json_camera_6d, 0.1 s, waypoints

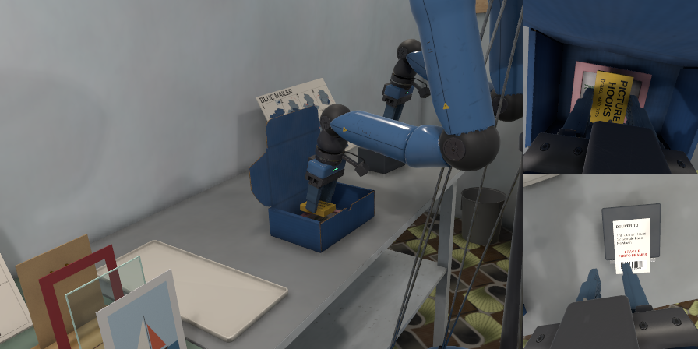R 404 -165 1471, -12 86 50, 68 -29 67, 34. L 143 70 1172, -12 87 48, 68 -28 68, 49. Base. Camera 535, -8 -94 -33
{"right": {"position": [0.404, -0.165, 1.471], "rotation": [-0.719, -0.426, 0.549, 0.684, -0.294, 0.668], "gripper": 0.034}, "left": {"position": [0.143, 0.070, 1.172], "rotation": [-0.725, -0.410, 0.553, 0.678, -0.283, 0.679], "gripper": 0.049}, "base": [0.000, 0.000, 0.000]}

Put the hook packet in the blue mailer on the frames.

{"right": {"position": [0.404, -0.165, 1.470], "rotation": [-0.717, -0.434, 0.546, 0.684, -0.290, 0.669], "gripper": 0.034}, "left": {"position": [0.146, 0.082, 1.175], "rotation": [-0.726, -0.411, 0.552, 0.678, -0.287, 0.677], "gripper": 0.041}, "base": [0.000, 0.000, 0.000]}
